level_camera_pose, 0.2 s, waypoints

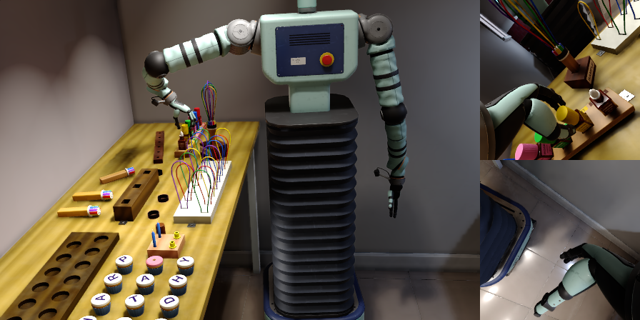R 555 1033 1916, -27 70 -66, 30 72 63, 81, tips 13 -10 103, 18 89 104, 3 90 105. L -269 668 2064, 0 100 0, -100 0 6, 36, tips 12 -15 104, 20 -63 105, 6 -63 105. Base. Camera 1588, -2 37 93, 100 6 0
R639758729473570434530572563081t500500500i500500500m500500500 L433667766500600500400500506036t500500500i500500500m500500500 B500500500

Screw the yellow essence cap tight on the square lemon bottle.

R639758729473570434530571563081 L433667766500600500406500466036t501501500
